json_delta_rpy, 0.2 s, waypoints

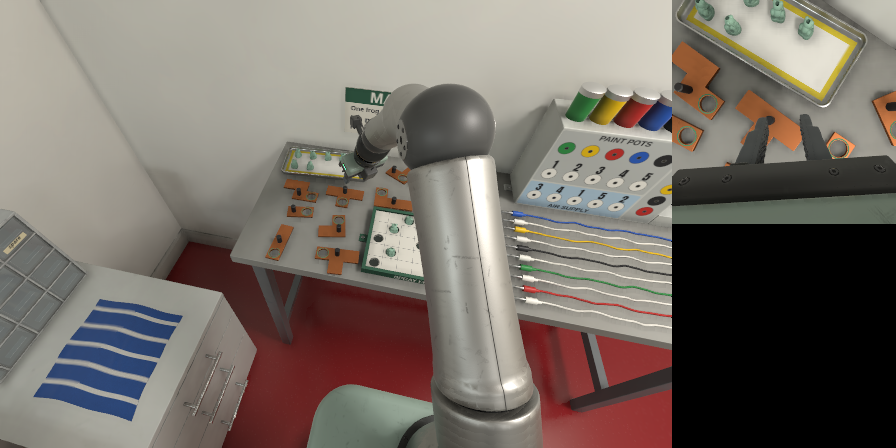R 665 261 69, 32 27 -91, 65 -76 0, 35. Camera 6 167 704, 60 13 -79, 22 -98 0

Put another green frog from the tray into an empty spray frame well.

{"arm": {"position": {"x": 23.4, "y": 47.2, "z": -1.0}, "rotation": {"roll": -0.1, "pitch": 0.5, "yaw": -0.5}}}
